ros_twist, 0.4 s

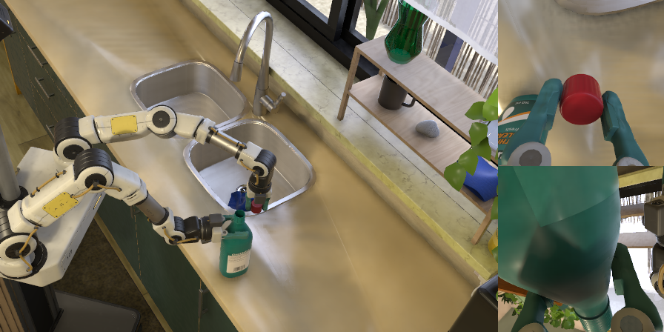R 603 80 1112, 92 39 -4, -39 92 0, 50. L 622 230 1033, -1 0 -100, 96 27 -1, 35. Camera 739 -947 2468, -9 68 -73, 97 22 8

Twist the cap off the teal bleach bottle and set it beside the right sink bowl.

right_twist: {linear: {x: 0.000, y: 0.000, z: 0.000}, angular: {x: 0.00, y: 0.00, z: 0.00}}
right_gripper: {position: 0.040}
left_twist: {linear: {x: 0.004, y: 0.024, z: -0.207}, angular: {x: 0.00, y: 0.00, z: -0.17}}
left_gripper: {position: 0.025}
